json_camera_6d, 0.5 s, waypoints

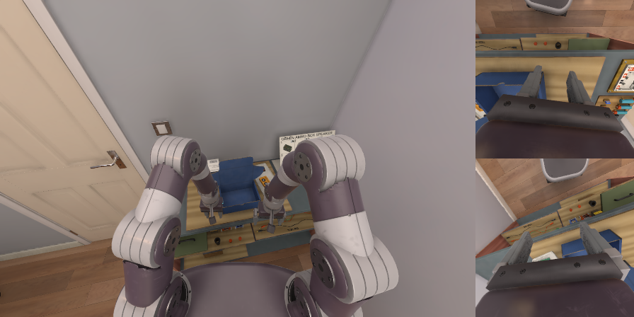R 128 270 685, 0 72 70, -100 0 0, 94. L -113 270 763, 0 70 71, -100 1 0, 51. Base. Camera 863, 0 -72 -70
{"right": {"position": [0.128, 0.270, 0.685], "rotation": [-0.004, 0.696, -0.718, -1.000, -0.002, 0.003], "gripper": 0.094}, "left": {"position": [-0.113, 0.270, 0.763], "rotation": [0.006, 0.709, -0.705, -1.000, 0.006, -0.002], "gripper": 0.051}, "base": [0.000, 0.000, 0.000]}

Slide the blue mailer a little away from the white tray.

{"right": {"position": [0.128, 0.270, 0.686], "rotation": [-0.004, 0.697, -0.717, -1.000, -0.002, 0.004], "gripper": 0.094}, "left": {"position": [-0.113, 0.270, 0.764], "rotation": [0.006, 0.709, -0.705, -1.000, 0.006, -0.002], "gripper": 0.051}, "base": [0.105, -0.077, 0.144]}
